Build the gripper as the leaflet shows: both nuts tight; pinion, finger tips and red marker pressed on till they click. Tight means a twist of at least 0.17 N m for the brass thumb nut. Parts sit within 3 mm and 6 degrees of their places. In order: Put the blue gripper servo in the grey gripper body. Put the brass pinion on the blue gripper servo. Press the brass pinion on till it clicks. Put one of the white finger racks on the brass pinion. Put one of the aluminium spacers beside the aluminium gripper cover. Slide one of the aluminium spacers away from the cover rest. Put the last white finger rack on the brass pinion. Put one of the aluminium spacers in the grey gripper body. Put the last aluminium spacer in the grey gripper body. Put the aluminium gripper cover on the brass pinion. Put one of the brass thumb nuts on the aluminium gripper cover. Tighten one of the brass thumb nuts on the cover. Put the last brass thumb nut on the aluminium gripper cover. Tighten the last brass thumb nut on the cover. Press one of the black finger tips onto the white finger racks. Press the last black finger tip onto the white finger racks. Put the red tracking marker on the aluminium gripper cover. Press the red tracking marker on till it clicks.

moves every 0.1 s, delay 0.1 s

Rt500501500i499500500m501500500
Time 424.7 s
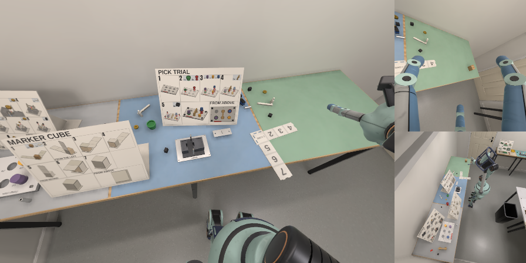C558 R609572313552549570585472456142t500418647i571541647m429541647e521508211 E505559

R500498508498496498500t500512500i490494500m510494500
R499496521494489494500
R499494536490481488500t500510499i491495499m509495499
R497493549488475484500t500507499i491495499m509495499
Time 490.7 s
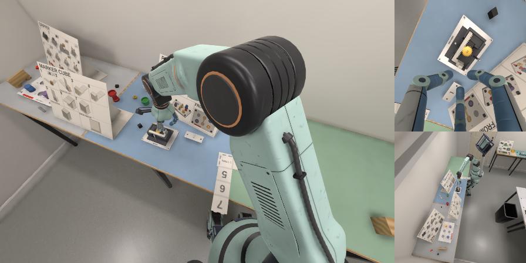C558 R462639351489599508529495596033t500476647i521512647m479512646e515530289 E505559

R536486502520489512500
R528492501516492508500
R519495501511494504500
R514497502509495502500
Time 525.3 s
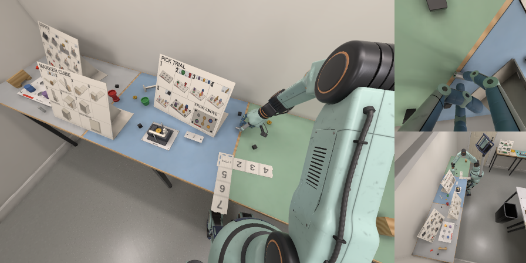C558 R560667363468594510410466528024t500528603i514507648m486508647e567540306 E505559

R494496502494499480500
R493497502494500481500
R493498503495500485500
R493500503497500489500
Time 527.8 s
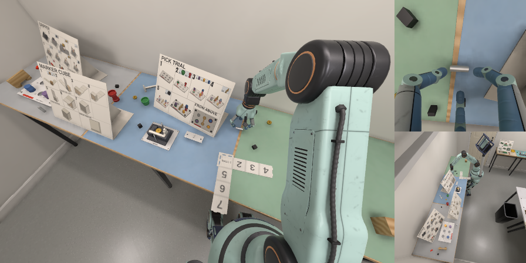C558 R557665368500600499429501570057t500463646i532518647m468519647e554540308 E505559

hold
hold
hold
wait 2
R501507500
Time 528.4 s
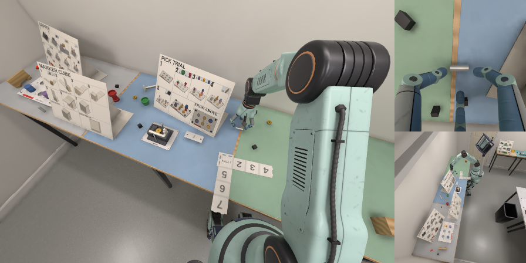C558 R557665368500600499432501573057t500463646i532518647m468519647e554540308 E505559

R502513499501500500500
R501514499
R500512499
R500507500
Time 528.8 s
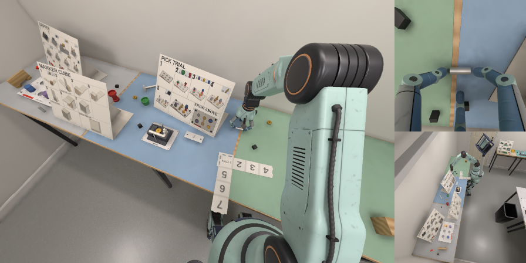C558 R558669368500600500432500573057t500463646i532518647m468519647e554542309 E505559

hold
hold
Rt500507500i495497500
hold
Rt500507500i496497500
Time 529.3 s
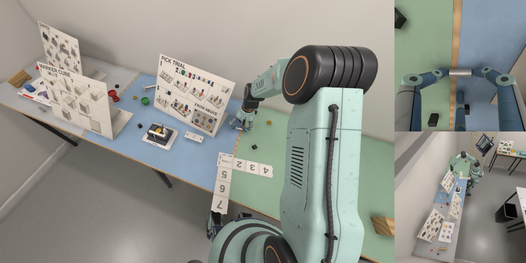C558 R558671368500600500432500573056t500465646i531518647m468519646e554543310 E505559

Rt500505500i496497500
Rt500507500i496498501
R500501500t500507500
Rt500507500
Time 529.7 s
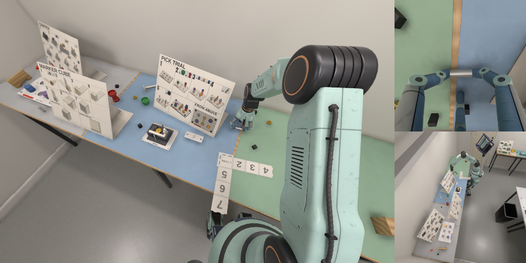C558 R558670368500600500432500573049t500472647i528516647m468519646e554543310 E505559

Rt500508499i497498500
Rt500507497
hold
Rt500502497
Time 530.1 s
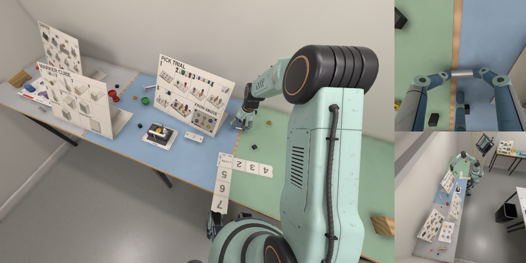C558 R558670368500600500432500573047t500475648i528517648m468519646e554543310 E505559

Rt500501497
Rt500500497
Rt500501498
Rt500502500
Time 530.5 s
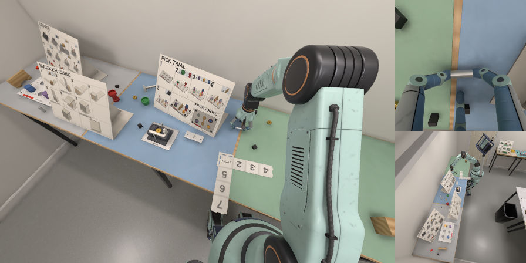C558 R558670368500600500432500573048t500473645i528517648m468519646e554543310 E505559

Rt500504501
R500501500t500505501
R500500500t500505501
R500499501t500505501
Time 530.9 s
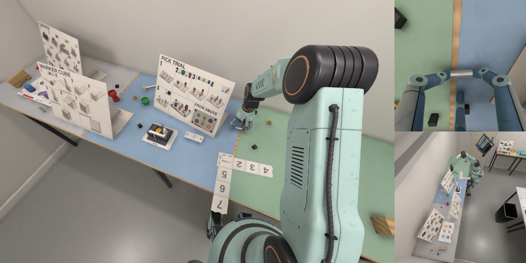C558 R558670368500600500432500573048t500473646i528517648m468519646e554543310 E505559

hold
Rt500504499
Rt500502497
Rt500499497
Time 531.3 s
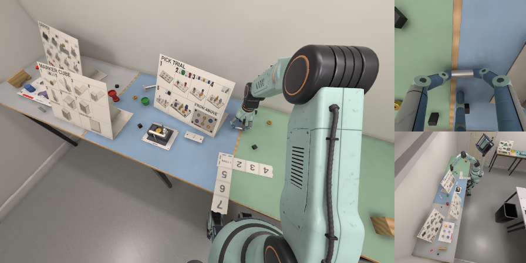C558 R558670368500600500432500573047t500475648i528518649m468519646e554543310 E505559

Rt500499498i494493498
Rt500499500
Rt500502502i494494498
Rt500505501
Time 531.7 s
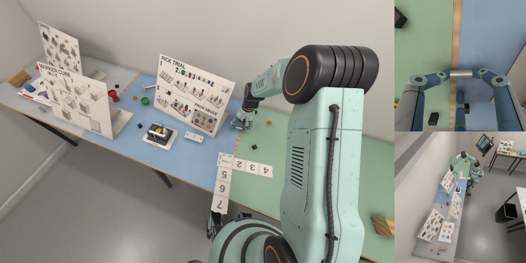C558 R558670368500600500432500573048t500471646i526516648m468519646e554543310 E505559

Rt500505501
Rt500506501
hold
hold
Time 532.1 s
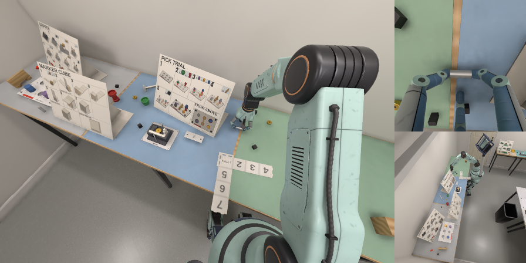C558 R558670368500600500432500573047t500472649i525516648m468519646e554543310 E505559

Rt500499498
Rt500496498
Rt500496498
Rt500500498
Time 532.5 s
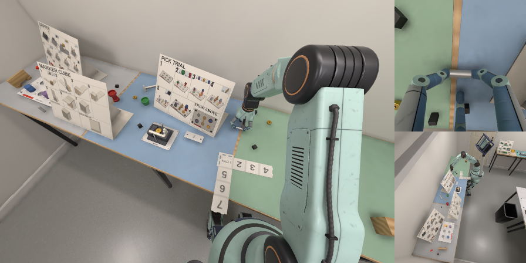C558 R558670368500600500432500573048t500469649i524515648m468519646e554543310 E505559

Rt500507497i496496498
R500497500t500512497i496495498
R500488499
R497482495500497500500t500505501
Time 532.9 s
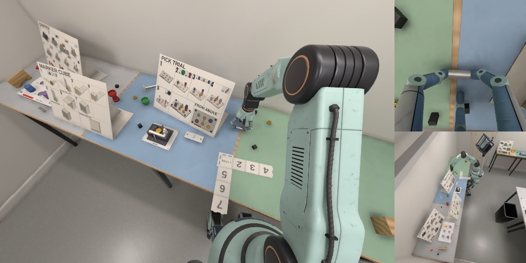C558 R558670368500600500432500573047t500469647i523515647m468519646e554543310 E505559

R490484485500491500500t500504502
R482489475500485500500
R477494468500481500500t500507500
R475498464499478500500t500510497
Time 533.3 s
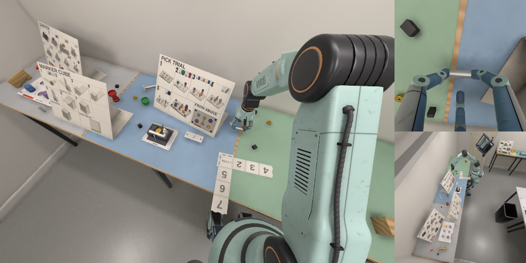C558 R553663362500600501423500564047t500470650i524515647m468519646e552536304 E505559

R474499463499478501500t500509497
R474499464500478501500
R473499464500478500500
R470500467499477500500
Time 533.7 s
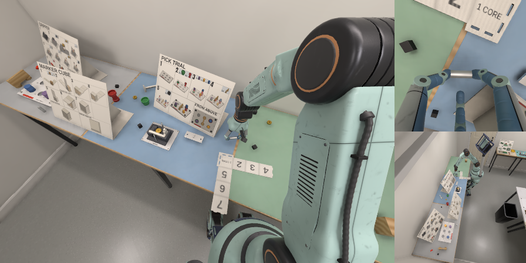C558 R542663347500600501407499536046t500473649i525517648m468519646e547528298 E505559

R466500474499475500500
R462499483499474500500
R458500494500475501500
R457501504500476501500
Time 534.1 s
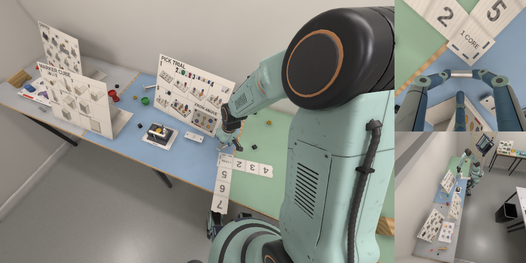C558 R528662335500600500400500500046t500473649i525517648m468519646e539525293 E505559

R457501512499478500500
R458500516499479500500
R459500517500479501500
R459500516500480501500
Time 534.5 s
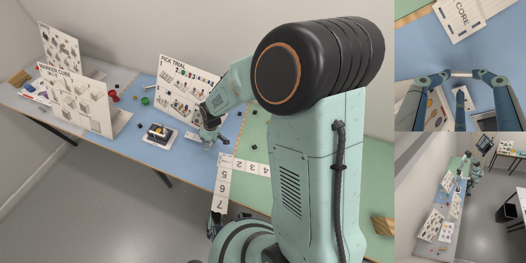C558 R509663339501600500406500466046t500473649i525517648m468519646e530529295 E505559

R459500516500480501500
R462501516500481501500
R468501513501484501500
R477500509501489501500
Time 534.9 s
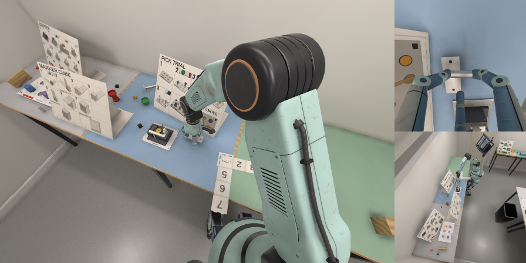C558 R492663346500600499421500439046t500473649i525517648m468519646e521535298 E505559

R489499504
R497500501500499500500
hold
hold
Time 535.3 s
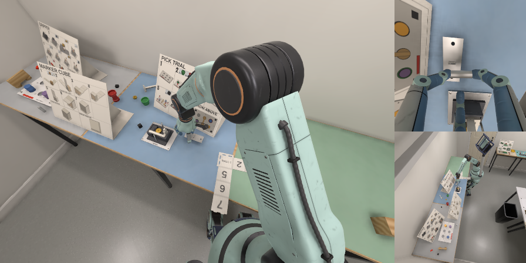C558 R485663349500600500427500432046t500473649i525517648m468519646e518537299 E505559

hold
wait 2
R501502502502503500500
R502505503504507499500
R502508503504507498500
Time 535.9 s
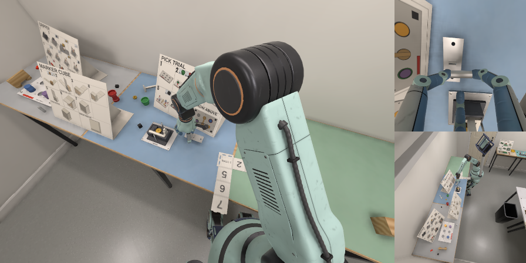C558 R486663349500600501426501433046t500473649i525517648m468519646e518537299 E505559

R501510502503504499500
hold
R501502500
hold
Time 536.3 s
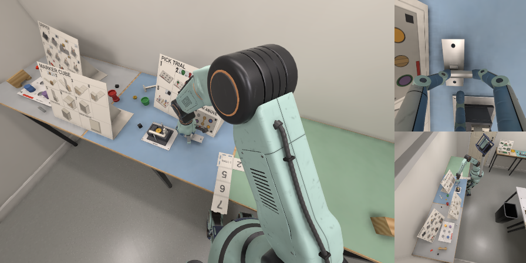C558 R486666350501600505422504438046t500473649i525517648m468519646e517539299 E505559

hold
hold
Rt500495499i505503500
Rt500496498
Rt500496498i505503500
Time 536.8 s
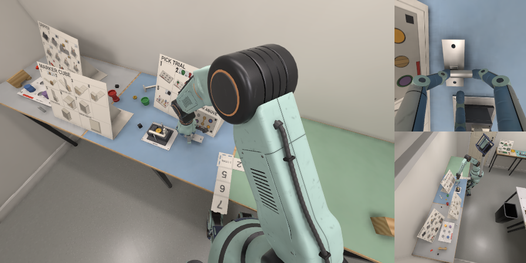C558 R486666350501600505422504438049t500471648i527518648m468519646e517539299 E505559

Rt500493500
Rt500492500i501500499
Rt500495500i500499499
Rt500499499i500498499
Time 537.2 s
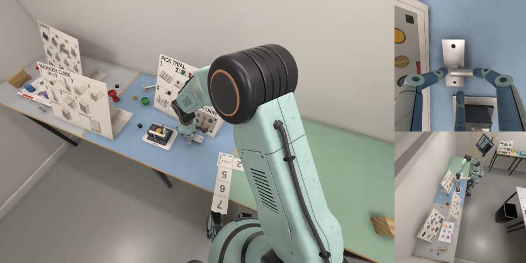C558 R486666350501600505422504438057t500463648i530520647m468519646e517539299 E505559

hold
Rt500501500i501499500
Rt500501500
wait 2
R499499500
R499498499
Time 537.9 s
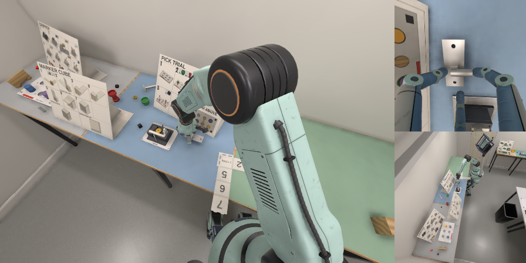C558 R486666350501600505422504438056t500464647i531518647m468519646e517539299 E505559

R499493499
R500489499
R500488500
R500490500
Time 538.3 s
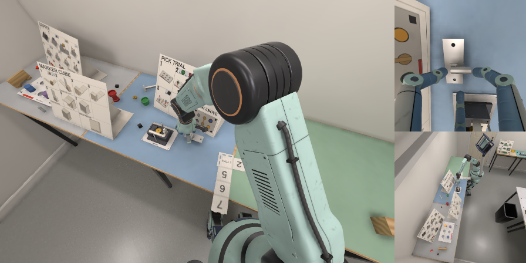C558 R486664350501600505422504438056t500464647i531518647m468519646e518537298 E505559

hold
hold
R500500500
hold
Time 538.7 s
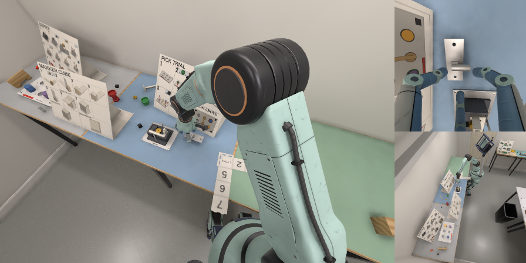C558 R486661350501600505422504438056t500464647i531518647m468519646e518535297 E505559

R500500499501500499500t500507500i494497500m505497500
R500499496504498496500t500513500i489494500m510494500
R499498493508496493500t500513500i489494500m510494500
R499498489513493489500t500506500i495497500m509495500
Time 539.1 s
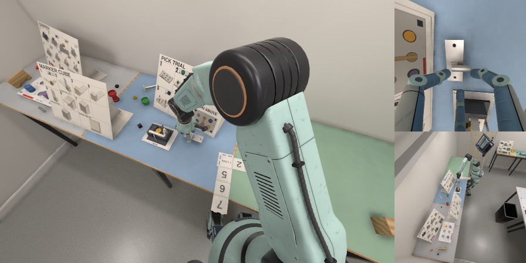C558 R486661349505599509423510437040t500473647i524514647m474515647e517535296 E505559

R499498486517491486500t500503500i496498500m504497500
R498498486518490486500t500502499i498498499m501499499
R498499487519489485500t500506498i493496497m505497498
R498502488519489485500t500501500i499499500m502499500
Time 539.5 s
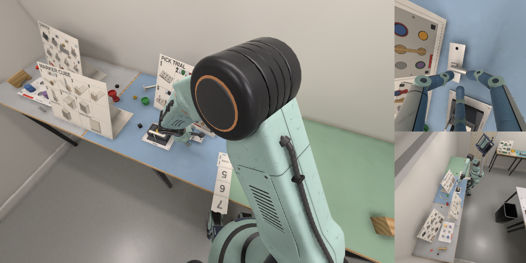C558 R486660344521592534437539433028t500478646i519511646m480511646e511532290 E505559

R498504490519490485500
R499508492519490485500
R499511492519489485500
R499513493518490486500
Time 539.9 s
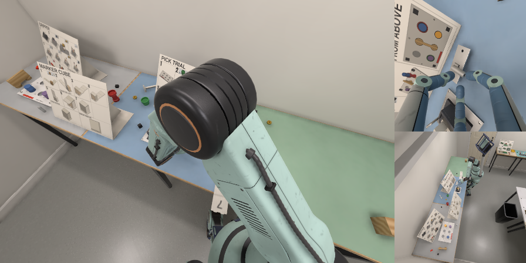C558 R486662340532572561459569440026t500479647i518510647m482510646e500536286 E505559

R499512495518490487500
R500509497515492489500
R500505498511494492500
R500502499506497496500
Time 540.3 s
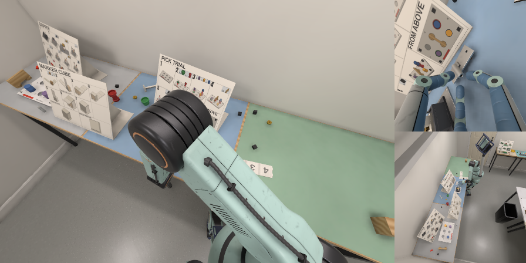C558 R486665339533550580480587454026t500479647i518510647m482510646e487549285 E505559

R500501500
hold
hold
hold
R503505505501500499500
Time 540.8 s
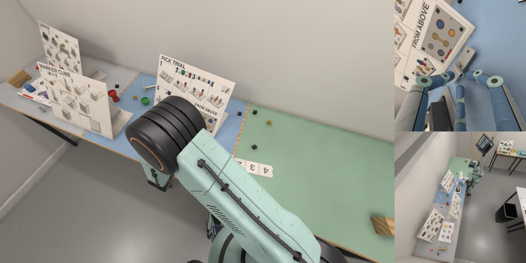C558 R485666339533547582483588457026t500479647i518510647m482510646e485552285 E505559

R505509510503500498500
R506507513
R505502512
R503500507
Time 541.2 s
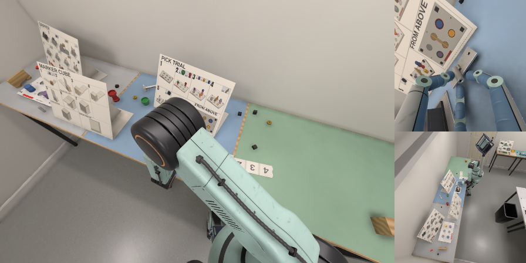C558 R487668343534544583484590459026t500479647i518510647m482510646e485556288 E505559

R501500502
hold
hold
Rt500505500i495498500m504498500
hold
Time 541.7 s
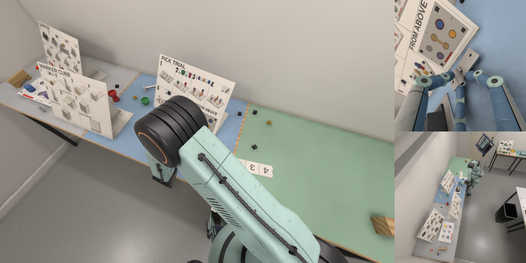C558 R488668345534544583484590459026t500479647i518510647m482510646e486556289 E505559

Rt500505500i495497500m504498500
Rt500505500i495497500m504498500
Rt500504500m504498500
Rt500502499i498498499m502499499
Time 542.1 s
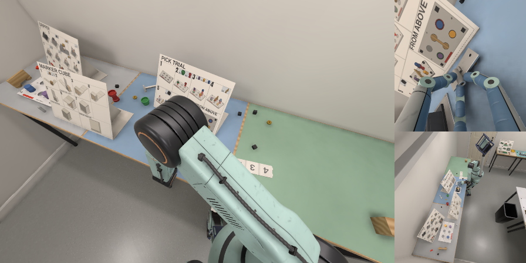C558 R488668344534544583484590459015t500485647i513508647m486508647e486556289 E505559

Rt500504497i494496496m505497497
Rt500506496i491495494m507496495
Ri492496495m507496496
Ri493496496
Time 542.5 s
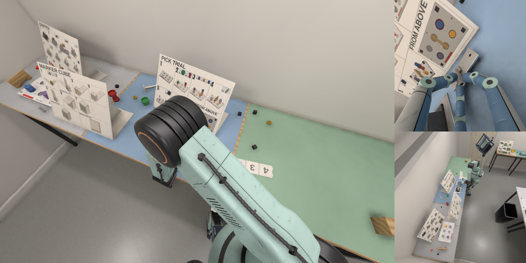C558 R488668344534544583484590459012t500486646i511507646m487507646e486556289 E505559

hold
hold
R500496500495500502500
R500492501489500504500
R500489501485500506500
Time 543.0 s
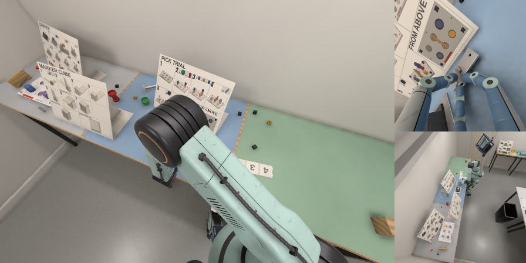C558 R488668344533546582483589457012t500486646i511507646m487507646e487554289 E505559

R500489500483500507500
R499490497482500507500
R499491495482500507500
R498492491482500507500
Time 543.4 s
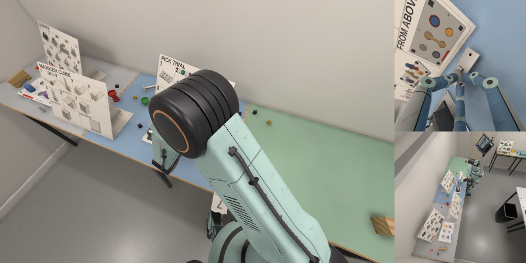C558 R488664344528567569476574437011t500486646i511506646m487507646e497541288 E505559

R497493489482500507500
R496494488482500507500
R496495487481500507500
R496496486481500507500
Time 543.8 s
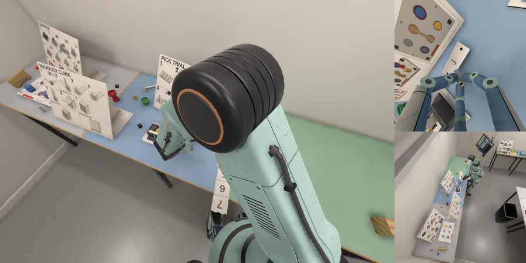C558 R486661339520585549469552421011t500486646i511506646m487507646e507531286 E505559

R496497486482501507500
R496500486482501507500
R496501487481500507500
R497502489481500507500
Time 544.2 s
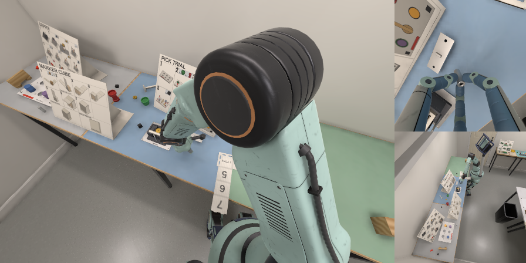C558 R484660332510596524465527410011t500486646i511506646m487507646e513527285 E505559

R498503491481500507500
R499504494481500507500
R499504496482500507500
R500503499485500506500
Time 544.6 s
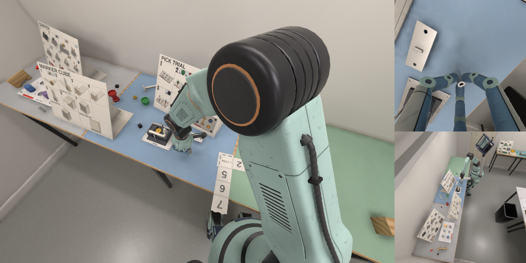C558 R483661327500600498463498407011t500486646i511506646m487507646e517529290 E505559

R501502501488500505500
R501501501493500503500
hold
hold
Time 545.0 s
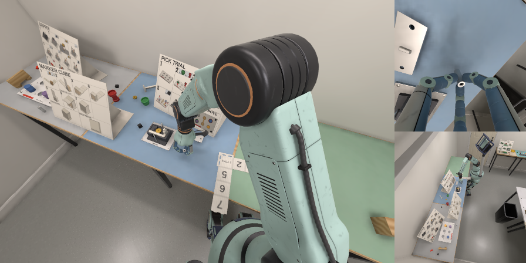C558 R483662327493598481464480409011t500486646i511506646m487507646e519533295 E505559

hold
hold
R500503500498500501500
R500507500497500502500
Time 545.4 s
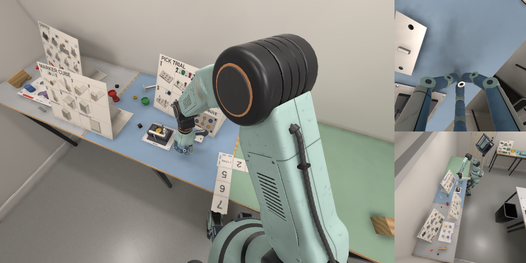C558 R483662327493598480464479409011t500486646i511506646m487507646e519533295 E505559

R500508501497500502500
R500507501497500501500
R501504500
hold
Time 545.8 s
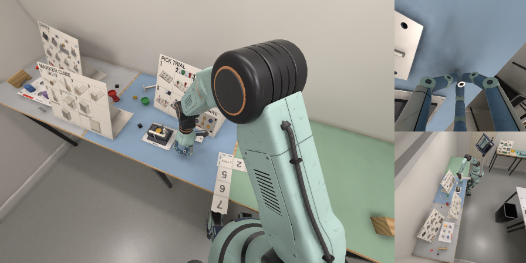C558 R483665327491597476465474410011t500487646i511506646m487507646e518536298 E505559

R500501500
Rt500503499i494498498m506498498
Rt500502500i497499499m504499499
Rt500501500i499500500m501500500
